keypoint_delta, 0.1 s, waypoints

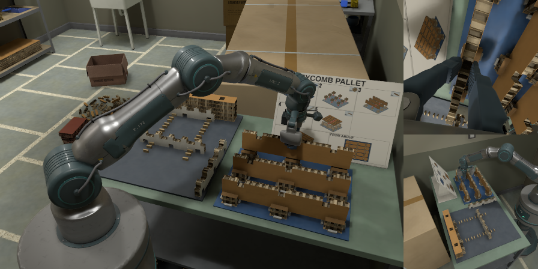R 289 762 970, 4 99 10, -37 11 -92, 19. Base. Camera 872, -3 58 81, 100 5 0

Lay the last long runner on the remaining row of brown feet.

R500520501496501488503499505 B500500501
